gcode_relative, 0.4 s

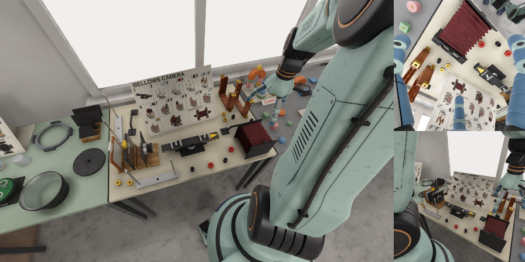R 303 -286 285, 0 0 -100, 0 100 0, 142, tips 0 -82 147, 71 41 147, -71 41 147. Base. Camera 33 177 771, 50 -26 -83, -46 -89 0

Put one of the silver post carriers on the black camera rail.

M100 (base) -4.2 0.0 1.5
